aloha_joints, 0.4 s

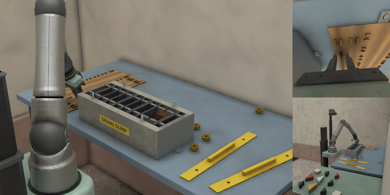R joints -43 24 11 114 -42 35 86, 410 360 28, 40 0 -92, 0 100 0, 28. Torso joints 397. Base. Camera -528 -1011 777, 63 65 -42, 72 -70 -2
[-0.745, 0.420, 0.195, 1.990, -0.741, 0.612, 1.502, 0.25, 0.397, 0.000, 0.000, 0.000]

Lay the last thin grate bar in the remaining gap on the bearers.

[-0.569, 0.430, 0.320, 1.834, -0.498, 0.773, 1.187, 0.28, 0.397, 0.000, 0.000, 0.000]
